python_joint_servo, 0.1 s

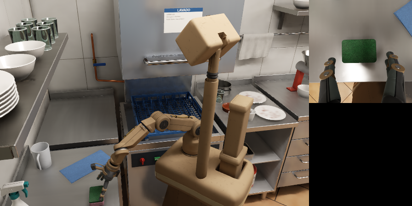R joints -66 57 64 -27 39 112, 298 448 62, 33 33 -88, 72 -70 0, 106, tips 0 -63 122, 10 62 123, -10 62 123. Torso joints 477. Camera -407 1038 974, 50 -73 -47, -82 -57 0
arm.servo_j([-1.152, 0.994, 1.121, -0.473, 0.681, 1.957])
arm.gripper.move(0.106)
arm.move_thumb(0.000, -0.063, 0.122)
arm.move_index(0.010, 0.062, 0.123)
arm.move_middle(-0.010, 0.062, 0.123)
torso.move(0.477)

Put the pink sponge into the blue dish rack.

arm.servo_j([-1.145, 1.106, 1.001, -0.466, 0.685, 1.941])
